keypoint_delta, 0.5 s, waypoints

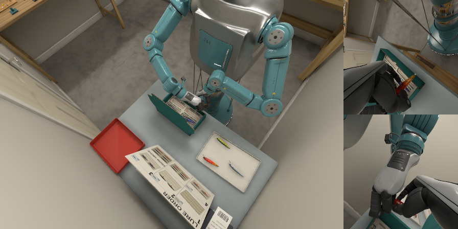R 70 878 419, 36 92 -17, 72 -39 -57, 4, tips 15 33 124, 16 59 126, 7 45 66. L 88 896 432, 4 81 -59, 72 -43 -54, 15, tips 17 -26 106, 17 -67 108, 7 -44 73. Base. Camera 1005, -10 91 40, 99 11 0

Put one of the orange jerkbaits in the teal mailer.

R487500503505498500496502502t500507498i501492498m500500500 L503421534508510513502512520t500500500i500500500m500500500
